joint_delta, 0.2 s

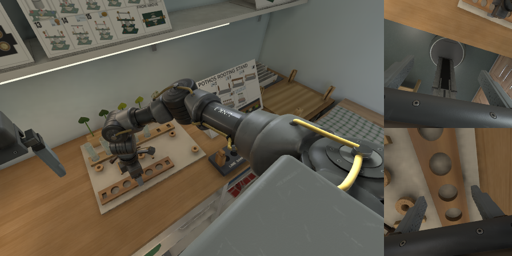R joints 76 10 -107 66 -67 -5 64, 559 -124 922, -1 0 -100, -99 11 1, 76. L joints 145 12 -113 121 -51 41 -157, 380 76 1348, 0 0 -100, 0 -100 0, 110. Torso joints 918. Base. Head -40 46. Camera 112 -52 1615, 53 -45 -72, -64 -77 0

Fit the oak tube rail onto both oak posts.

R486494494483512491496500
